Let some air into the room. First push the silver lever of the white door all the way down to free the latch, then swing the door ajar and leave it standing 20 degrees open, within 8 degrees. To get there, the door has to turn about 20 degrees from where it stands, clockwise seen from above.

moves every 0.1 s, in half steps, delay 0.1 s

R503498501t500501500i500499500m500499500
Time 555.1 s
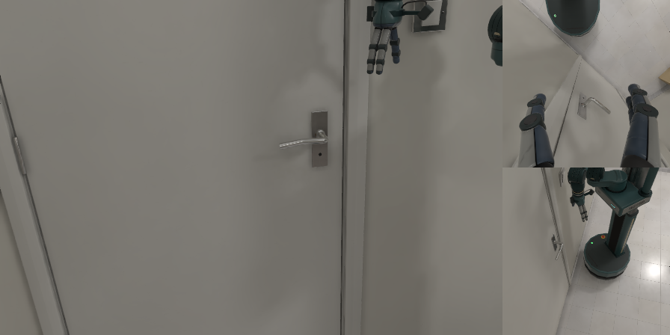C522 R570544500501600500441501419106t500437622i510562623m490562623e626472501

R495506491504496500500t500509500i500491500m500491500
R481520478511488499500t500512500i500488500m500488500
R464534472517478498500t500511500i500489500m500489500
R449542473522472495500t500509499i500490499m500490499
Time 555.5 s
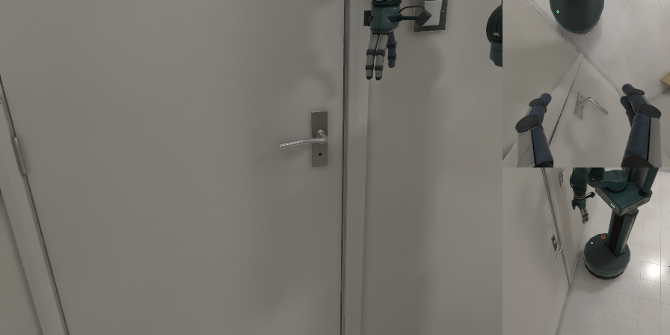C522 R567546497501600505446505416092t500446623i510553624m490553624e622473500

R435550481528468494500t500507499i500490499m500490499
R424556489533462493500t500506500i500489500m500489500
R419560501536460494500t500506500i500488500m500488500
R417562511536458494500t500507500i500489500m500489500
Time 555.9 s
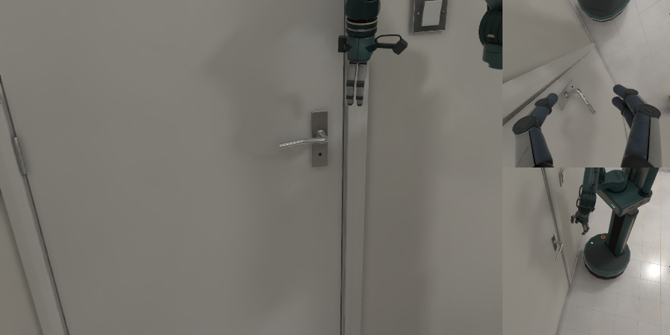C522 R551558494503596527469526409072t500454622i510541623m490541623e605479492

R419564524534458495500t500507500i500495500m500495500
R422566532534458495500t500508500i500496500m500496500
R433562537532462496500t500505500i500499500m500499500
R447556536528468496500t500505500i500492499m500492499
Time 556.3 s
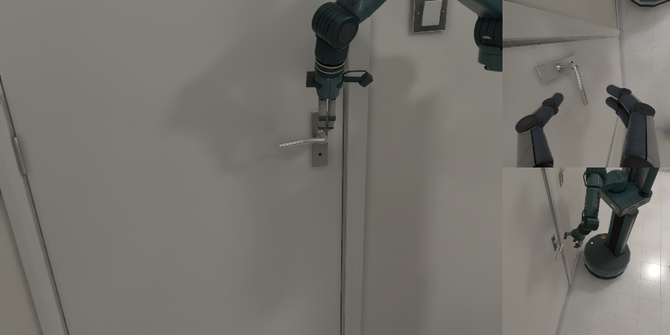C522 R534572499497587549498549413056t500463622i510533623m490533623e587491484

R464546534521476497500t500500499i500499500m500499500
R475536530515482499500t500505500i500496500m500496500
R487522523509488500500t500502500i500502500m500502500
Ri500502500m500502500
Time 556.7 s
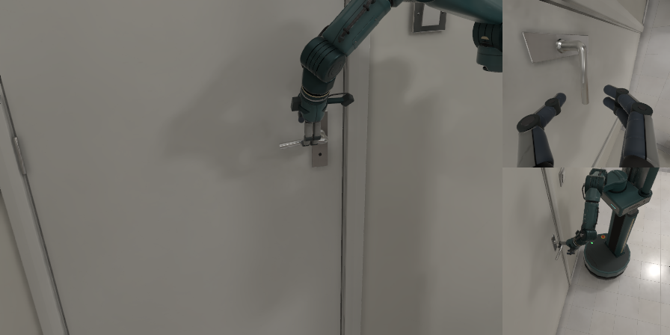C522 R526581506490579560513561422049t500466622i510529623m490529623e578501482

hold
hold
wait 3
R505498502
hold
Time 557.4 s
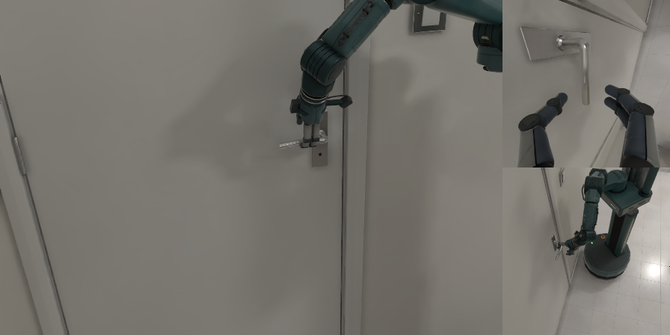C522 R525581507489579560514561422050t500467622i510531623m490531623e578502482

hold
R504500503
R501516511
R500536521
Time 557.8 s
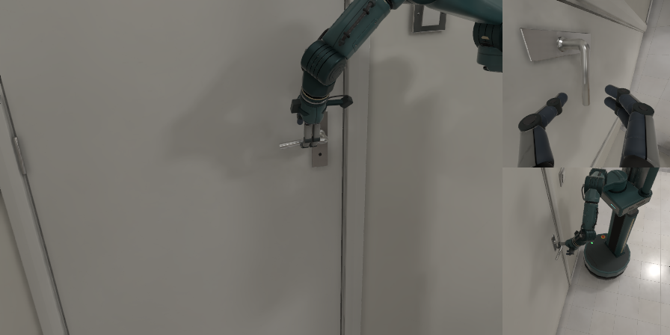C522 R526582507489579560514561422050t500467622i510531623m490531623e578502482

R498552529500502500500
R498560529
R497560524
R501554518
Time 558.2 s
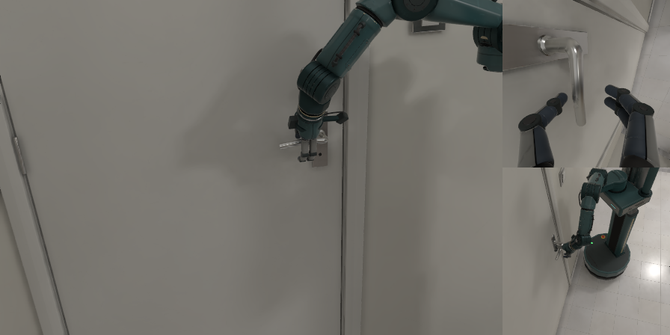C522 R525594513490579561514561422050t500467622i510531623m490531623e574509485

R502548512
R502540508500500500500
R506532503500500496500
R510528501502500492500
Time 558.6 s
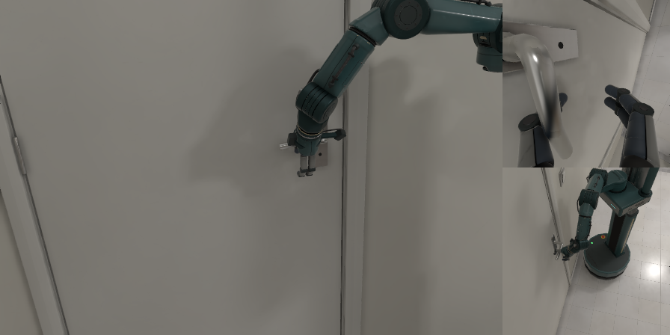C522 R524604515491579561514561422051t500467622i510531623m490531623e571519486

R513528502502500492500
R517528502501500490500t500501500
R521526505501500490500
R523524504502500492500
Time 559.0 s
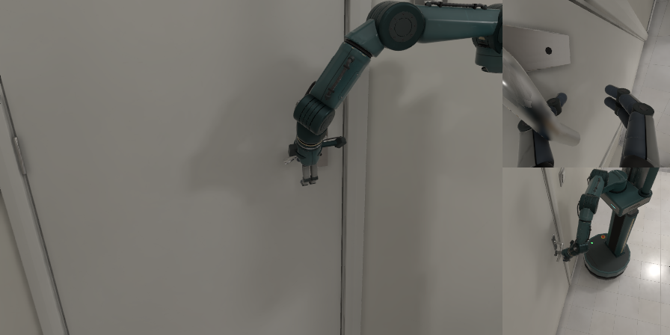C522 R526609515497579562519561423051t500466622i510531623m490531623e569523485

R521518505502500495500t500502500
R518514504502500495500
R517512502500500496500
R515508503501500497500
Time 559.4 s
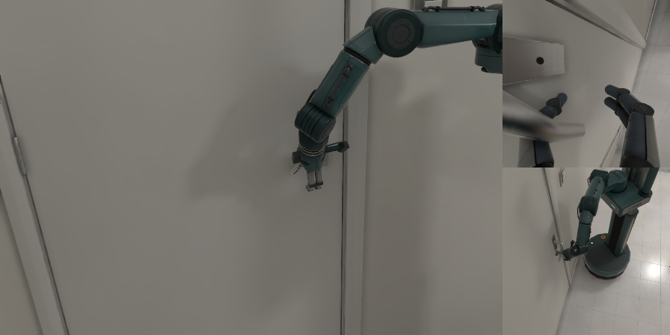C522 R529613516501578563522561424051t500467622i510531623m490531623e568526484

hold
R511506503
hold
Rt500503501
R510504501t500504501
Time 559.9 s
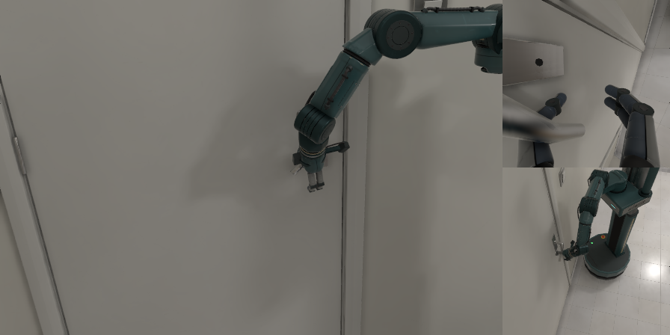C522 R530613516502578563523561424051t500466622i510531623m490531623e568526484

R511504492
R513506477499502503500
R514506458t500504500
R515506444501504502500t500505500e503510464
R512506427502504504500e504514452
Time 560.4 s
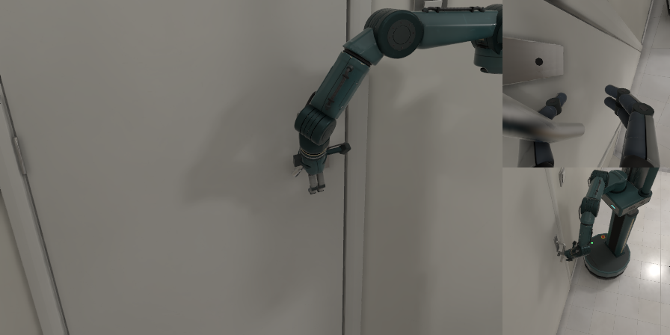C522 R530613511503578562523560423051t500466622i510531623m490531623e568526481

R513506415502506504500
R510506410t500505500
R507506409501506502500
R506506410
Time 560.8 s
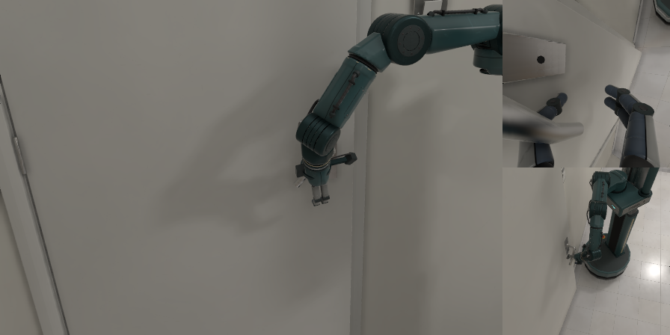C522 R530613492505578562520560423050t500467622i510531623m490531623e567528467

R504506411500504504500
R501506415500506504500
R500506418
R499506428502504504500
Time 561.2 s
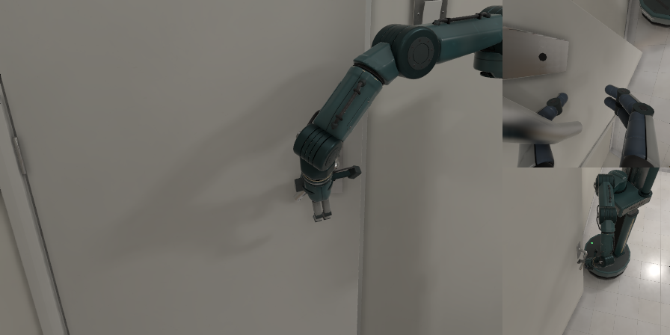C522 R528613474508578562517560422050t500468622i510531623m490531623e567533455

R499506436
R502506449501502506500
R501504461501502506500
R498498476502502508500t500503501
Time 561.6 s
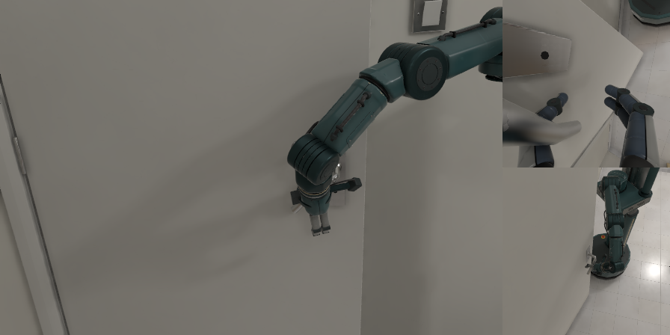C522 R525613462509578562516560422049t500468622i510531623m490531623e567538448

R494490485501500511500
R489482492501500515500
R486474499500500516500t500501500
R488470502499498514500
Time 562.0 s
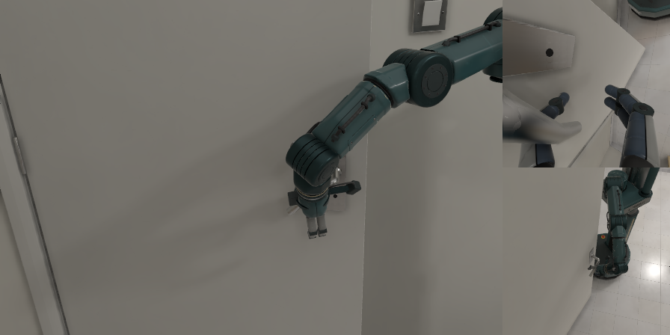C522 R523611459506578562512561422048t500470623i510531623m490531623e567540445

R490470503501498513500t500500499
R495472503500500512500t500499499
R498476501500500509500e506486506
R500480500499500507500t500498500
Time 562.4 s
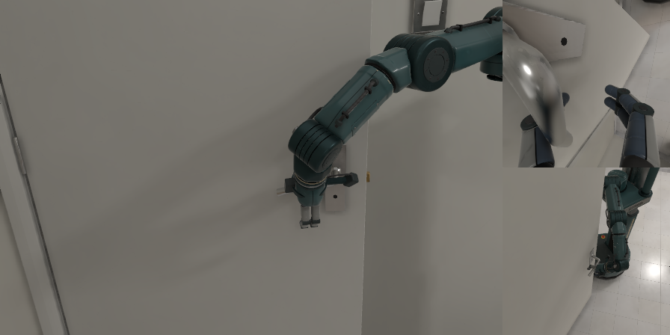C522 R520605459498579561507561421048t500470622i510531623m490531623e568533447

R501486502
hold
hold
hold
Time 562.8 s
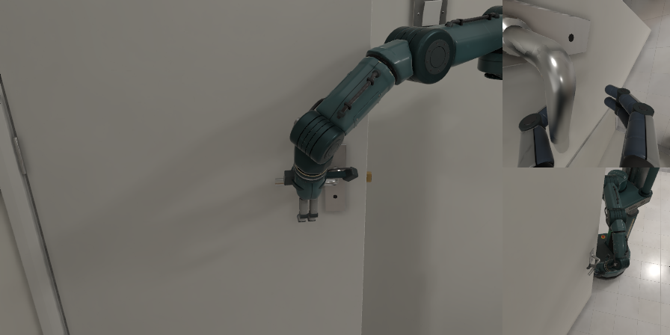C522 R519602459496579561505561421049t500468622i510531623m490531623e568531448

hold
hold
R505496502
hold
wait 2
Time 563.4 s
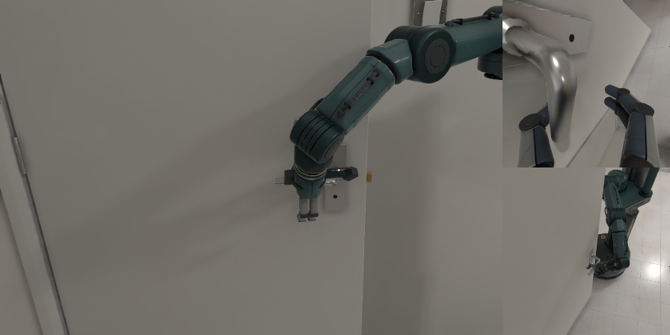C522 R519602459496579561505561421049t500468622i510531623m490531623e568531448

R507478496t500491500i500508500m500508500
R508454489498500501500t500483500i500517500m500517500
R508436482496500500500t500481500i500519500m500519500
R508428473495500498500
R511422458493500499500
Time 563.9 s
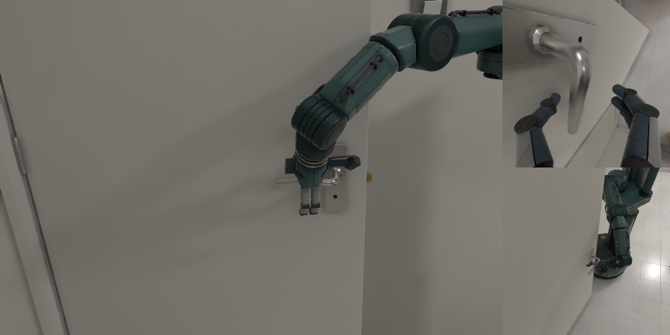C522 R520594457495580560505560420076t500454623i510545623m490545623e569525448

R511420446493500499500
R514430442493500499500
R514444447495500498500
R512460455
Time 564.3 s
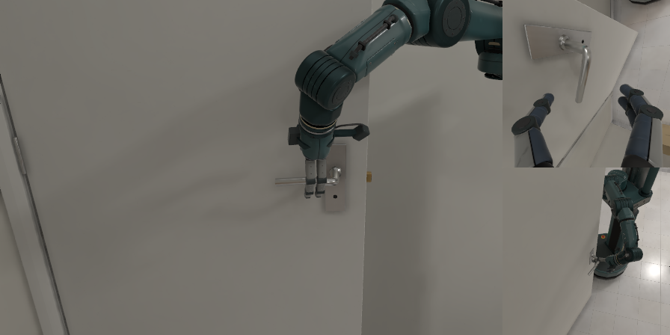C522 R522577444496583555506555417089t500448622i510551623m490551623e572515442

R509472466
R508484482
hold
R505498502
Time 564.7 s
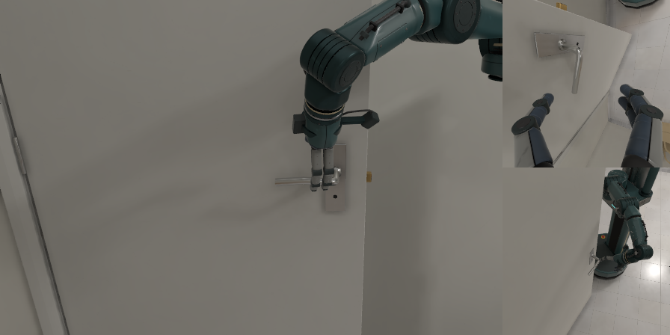C522 R523572438496584555506555417089t500448622i510551623m490551623e573514439

hold
hold
hold
hold
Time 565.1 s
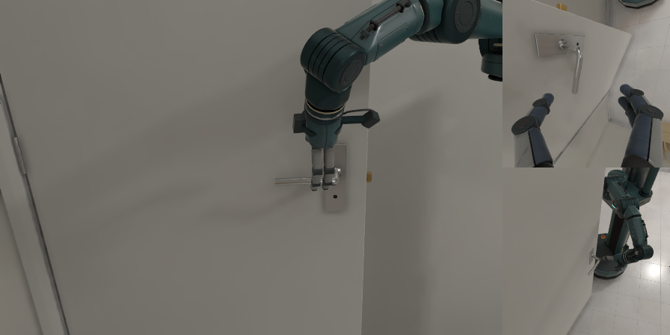C522 R523572438496584555506555417089t500448622i510551623m490551623e573514439

hold
hold
hold
hold
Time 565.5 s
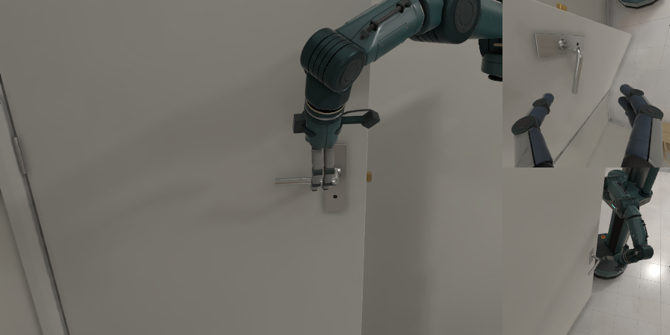C522 R523572438496584555506555417089t500448622i510551623m490551623e573514439

hold
hold
hold
hold
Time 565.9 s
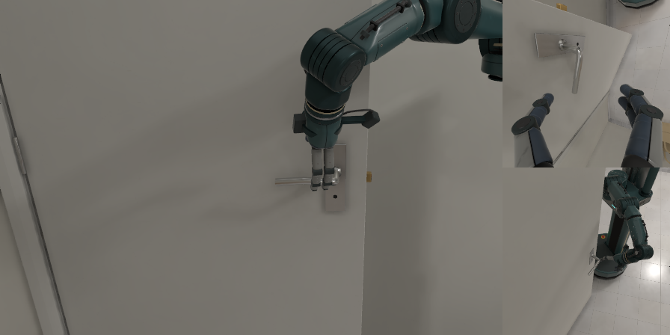C522 R523572438496584555506555417089t500448622i510551623m490551623e573514439

done
